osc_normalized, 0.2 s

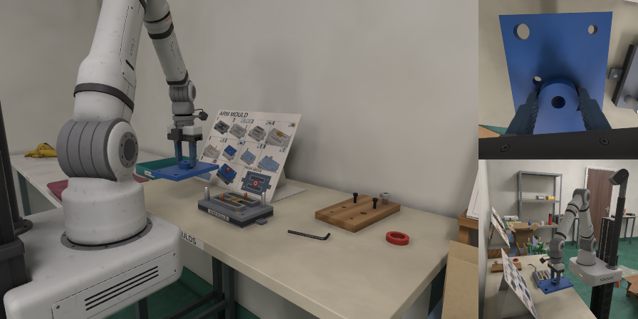R 437 239 117, 0 0 -100, 16 -99 0, 48. Camera -190 -587 344, 71 67 -21, 68 -73 -2

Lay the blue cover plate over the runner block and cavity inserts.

[-0.002, -0.201, 0.006, -0.003, 0.006, 0.347, 0.34]
